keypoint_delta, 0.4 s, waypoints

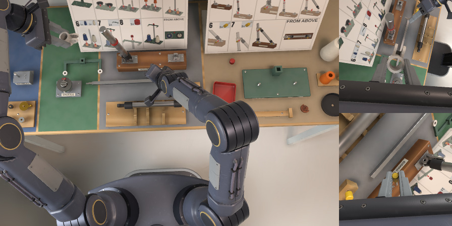R -68 1085 400, -35 83 42, -73 -53 43, 12. L -316 857 434, 49 87 7, 22 -4 -97, 31. Base. Camera 1989, -1 97 24, 100 1 0

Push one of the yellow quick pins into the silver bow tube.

R411504496550492532558518508 L499500500494501530507499470 B500500500
